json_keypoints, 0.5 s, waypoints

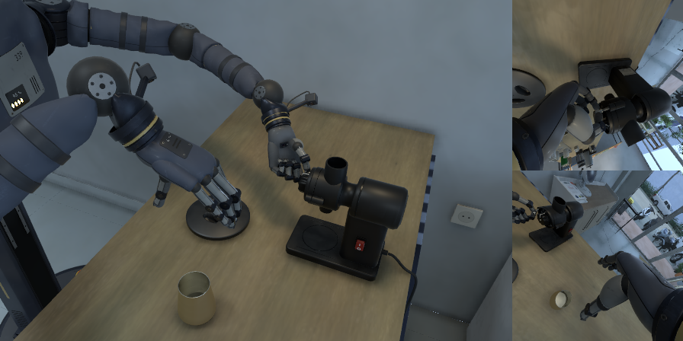R 569 -253 287, 0 0 -100, 100 0 0, 96, tips 15 -12 123, 21 106 124, 4 106 125, -13 107 122, -28 104 102. L 732 3 164, 48 -88 4, -6 1 100, 1, tips 18 -35 106, 19 -55 108, 6 -45 62, -10 -43 56, -22 -42 51. Base. Camera 730 -697 717, -12 78 -61, 99 17 1
{"right": {"points": [568.7, -252.5, 406.6, 510.7, -252.5, 286.6, 626.7, -252.5, 286.5], "thumb": [14.9, -12.1, 123.1], "index": [21.1, 105.7, 124.2], "middle": [4.0, 106.3, 125.3], "ring": [-12.5, 106.7, 121.6], "little": [-28.1, 104.4, 102.2]}, "left": {"points": [674.4, 108.7, 160.2, 731.2, 3.5, 174.7, 732.4, 3.3, 154.2], "thumb": [18.5, -34.8, 106.1], "index": [18.9, -55.2, 108.0], "middle": [6.3, -45.5, 62.3], "ring": [-9.8, -43.4, 55.9], "little": [-21.8, -41.9, 51.2]}, "base": [0.0, 0.0, 0.000]}

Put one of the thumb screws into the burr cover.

{"right": {"points": [568.5, -252.6, 406.6, 510.4, -252.6, 286.7, 626.4, -252.5, 286.6]}, "left": {"points": [691.9, 121.0, 167.8, 732.2, 7.9, 176.7, 732.0, 8.0, 156.3], "thumb": [19.2, -38.9, 104.2], "index": [19.6, -51.3, 106.1], "middle": [6.3, -45.0, 62.7], "ring": [-10.1, -43.1, 56.3], "little": [-21.1, -41.1, 51.2]}, "base": [0.1, 0.0, 0.000]}
